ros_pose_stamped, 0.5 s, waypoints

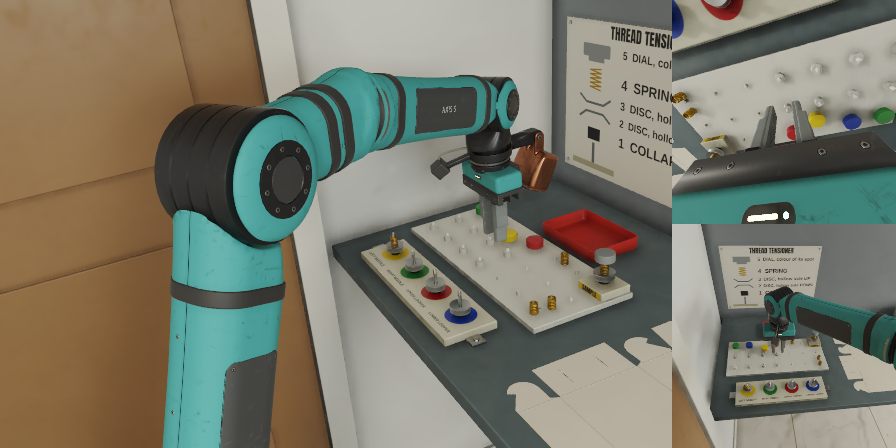R 681 439 70, 4 0 -100, -1 100 0, 23. Camera 163 -444 600, 24 87 -43, 94 -32 -14
pose: {position: {x: 0.6814, y: 0.4387, z: 0.0702}, orientation: {x: -0.007, y: 1.000, z: 0.002, w: 0.018}}
gripper: {position: 0.0231}

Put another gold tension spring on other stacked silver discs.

pose: {position: {x: 0.7683, y: 0.3699, z: 0.0547}, orientation: {x: -0.007, y: 1.000, z: 0.001, w: 0.000}}
